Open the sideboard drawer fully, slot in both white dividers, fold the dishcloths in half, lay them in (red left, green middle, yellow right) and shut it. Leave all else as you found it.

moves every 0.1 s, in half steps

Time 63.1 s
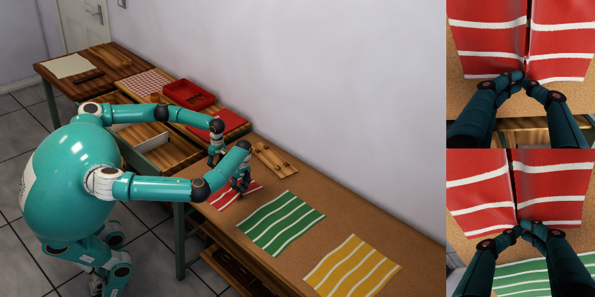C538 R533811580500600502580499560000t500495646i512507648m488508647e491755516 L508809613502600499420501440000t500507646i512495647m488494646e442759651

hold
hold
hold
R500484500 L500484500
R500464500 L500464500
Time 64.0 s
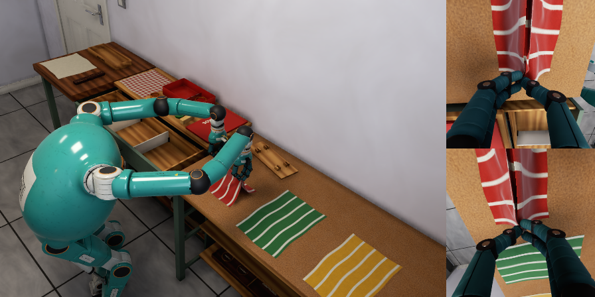C538 R533790580500600502580499560000t500495646i512507648m488508647e491746518 L508789613502600499420501440000t500507646i512495647m488494647e443750649

R490412510500502500500 L494412511500502500500
R481422524500506500500 L490422529500506500500e492450512
R465440548500512502500 L481440557500512500500e480452543
R449454570500518502500 L474454579500518500500e471458565
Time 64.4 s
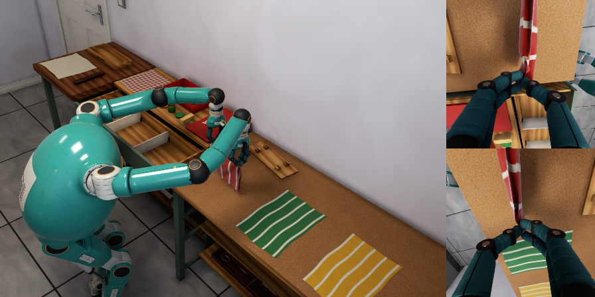C538 R528775587499600502584499554000t500495646i512507648m488508647e490738523 L505774621502600499416501445000t500507646i512495647m488494647e441739652

R441464582500522500500e491476553 L470464592498522500500e464464573
R440466584500522500500e490484531 L469466594498522500500e457464570
R440464584502522502500e480460559 L467464595500522500500e458466564
R440468584500522502500e475464568 L467470595500524502500e458476556
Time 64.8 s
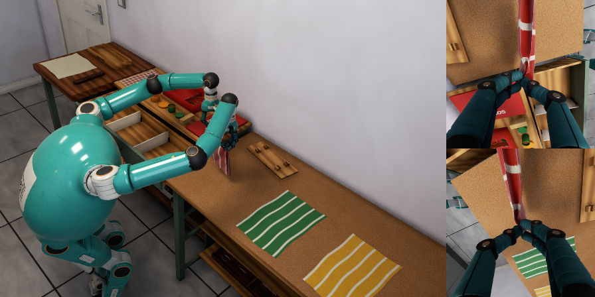C538 R515768605500600503592499540000t500495646i512507648m488508647e487732535 L498766642502600498408501460000t500507646i512495647m488494647e432732668

R438460586500522500500e470466574 L469464594500524500500e455470550
R438470584500522502500e468478574 L467470595500522500500e458480545
R440466584502522502500 L469466594500522500500e459478539
R443468577502520502500 L470468590498520502500e463474528
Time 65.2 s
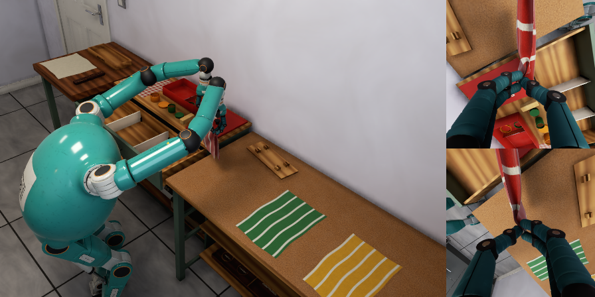C538 R503761621499600503597500526000t500495646i512507648m488508646e480726551 L492760660501600497403501474000t500507646i512495647m488494647e423727678

R455474560502516500500 L476474570500516502500
R470484541500512500500 L483484546500510500500
R486490521 L494492522500506500500
L500498508
